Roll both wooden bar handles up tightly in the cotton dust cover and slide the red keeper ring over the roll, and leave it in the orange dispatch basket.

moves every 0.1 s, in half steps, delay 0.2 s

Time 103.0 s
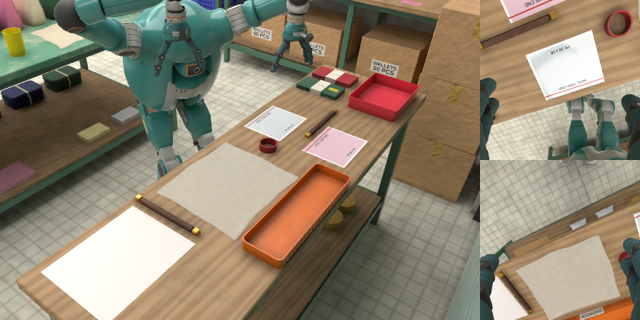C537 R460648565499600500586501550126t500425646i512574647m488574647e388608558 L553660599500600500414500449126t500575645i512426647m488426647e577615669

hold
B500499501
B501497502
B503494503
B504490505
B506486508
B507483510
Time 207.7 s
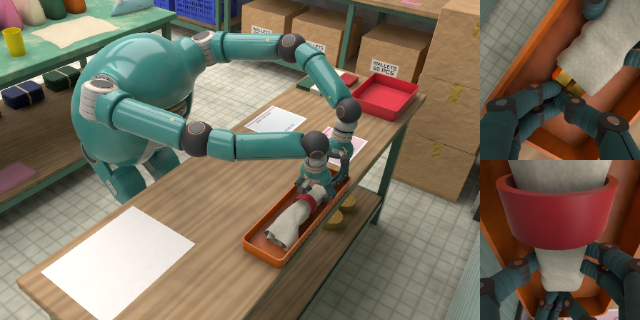C537 R567714493520594528420499560039t500472645i512528646m488528647e482661486 L579716510489598485401490504000t500502645i512493647m488495645e550638581

hold
Lt500498499m500501500
Lm500501500
R503500508 Lm500500499
Lm500499500
Lm500500501
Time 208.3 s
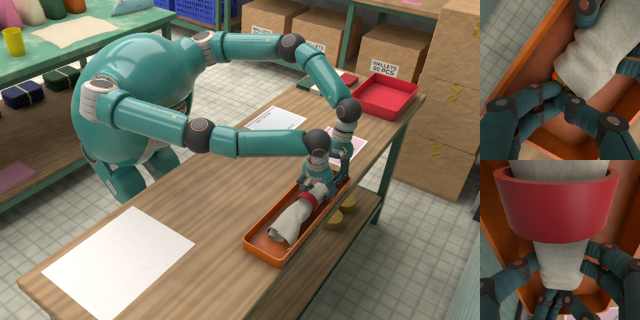C537 R568714494520594528420500560039t500472645i512528646m488528647e482661487 L579716510489598485401490504000t500502645i512493647m488494645e550638581

Lm500501501
Lm500501500
L496506498
Lt500499499
hold
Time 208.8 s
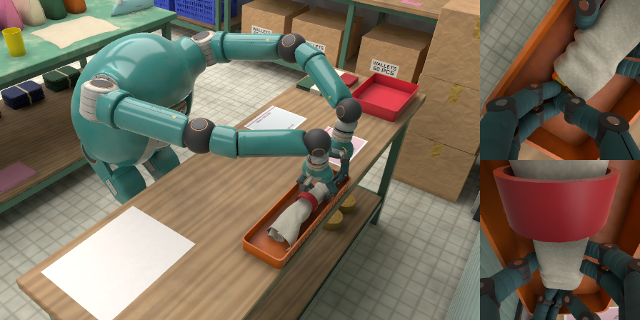C537 R568713494520594528420500560039t500472645i512528646m488527647e482661487 L579716510489598485401490504000t500502645i512493647m488494645e550638581

Rt500505499i500496499m500497499 L496494498t500492495i500509496m500505498
Rt500500499i500500499m500501500 L496470498t500483489i500517492m500513494e492476499
Rt500495500i500505500m500505500 L496436500t500478484i500521489m500517491
Rt500492500i500506500m500507500 L495406506t500485490i500515492m500512494
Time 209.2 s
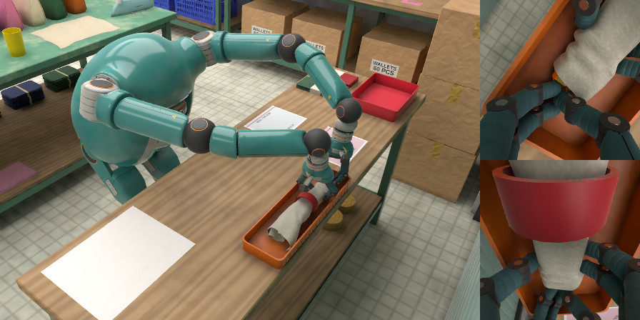C537 R568713494520594528420500560039t500472645i512528646m488528646e482661487 L579715510489598485401490504000t500501644i512493647m488494645e549637581

R502488502500500498500t500493500i500506500m500507500 L492398523t500494495i500508496m500506497
R502464500m500504500 L479410550t500501499i500502499m500501500
R498438500t500499500i500502500 L469426571t500502499i500500499m500499500
R490414503 L462442583t500510502i500492501m500491502
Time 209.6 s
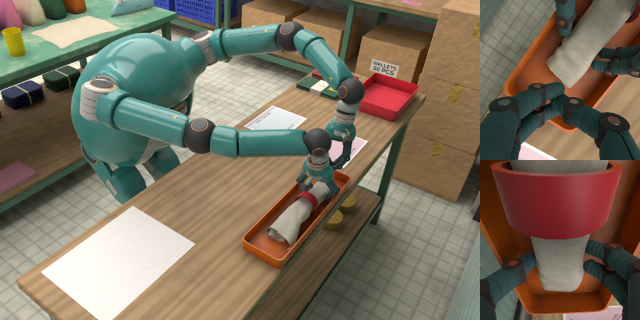C537 R569712495521594528420500560053t500464645i512534646m488534647e482659487 L578696513489598485401490504000t500500642i512496645m488496645e548624590

R474412503 L462456579t500520502i500484501m500483502
R455428504 L470466563t500524503i500481502m500480502e505484577
R439446504500500502500 L477474550t500517501m500486501e508502563
R425454509 L482480540t500508500m500493500e503502549
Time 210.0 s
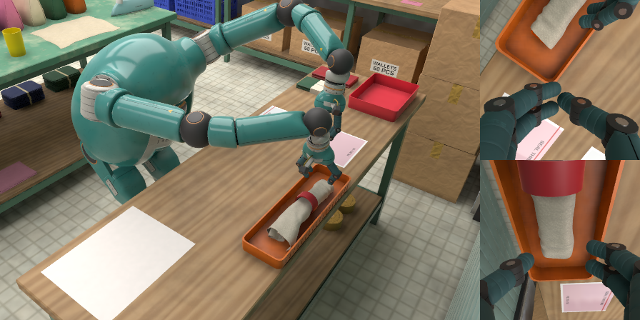C537 R565694496521594528420501560054t500464645i512535646m488535647e478652479 L570684530489598484401490504011t500514644i512487646m488485646e549615610

R414458512 L487482535t500502500m500498500
R419462510500500500500 L490488521i500499500
R429468509 Lt500499501m500501500
R445476507
